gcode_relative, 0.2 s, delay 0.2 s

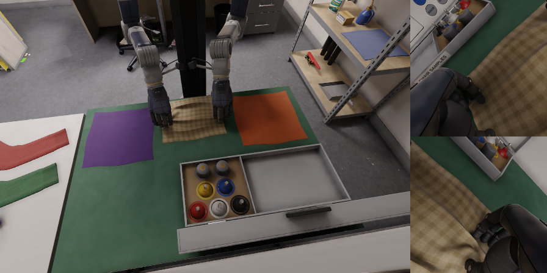R 408 -144 15, 1 -1 -100, 99 13 1, 33, tips 14 21 124, 21 68 125, 4 70 124, -12 68 122, -28 70 109. L 407 54 15, 1 1 -100, -99 12 -1, 48, tips 15 -12 124, 21 -66 124, 4 -83 125, -13 -72 121, -28 -74 109. Base. Camera 904 -60 638, -53 7 -84, 14 99 -1

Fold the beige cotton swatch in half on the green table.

T1 G91 G1 X0.6 Y0.0 Z-0.3 A0.0 B0.0 C0.0 S28.6
T1 M100 (index) 0.0 -3.1 0.1
T1 M100 (middle) 0.0 -3.2 0.1
T1 M100 (ring) 0.0 -2.7 0.0
T1 M100 (little) -0.5 -2.2 0.0
T2 G91 G1 X0.2 Y0.1 Z-0.5 A0.0 B0.0 C0.0 S27.0
T2 M100 (thumb) -0.1 -2.7 0.5
T2 M100 (index) 0.0 3.2 0.0
T2 M100 (middle) 0.0 3.9 0.1
T2 M100 (ring) 0.0 2.6 0.0
T2 M100 (little) -0.4 3.3 0.0
M100 (base) 0.3 0.0 0.0
